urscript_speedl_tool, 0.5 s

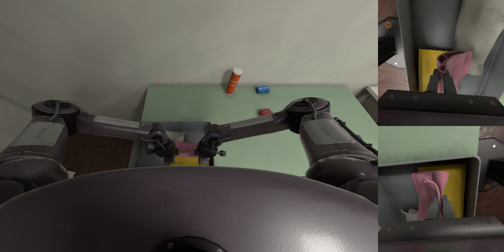R 67 727 191, -7 99 13, -2 13 -99, 7. L -90 716 194, 7 99 13, 1 -13 99, 10. Base. Head 0 62. Camera 842, 0 88 47, 100 0 0

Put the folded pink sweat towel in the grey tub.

speedl(in_tool([0.001, 0.043, 0.036, -0.04, 0.03, -0.01]), a=5) # right
rq_move(244) # right
speedl(in_tool([0.002, -0.043, 0.039, 0.04, 0.03, -0.01]), a=5) # left
rq_move(237) # left
set_base([0.000, 0.000, 0.000])
set_head([0.00, 0.00])
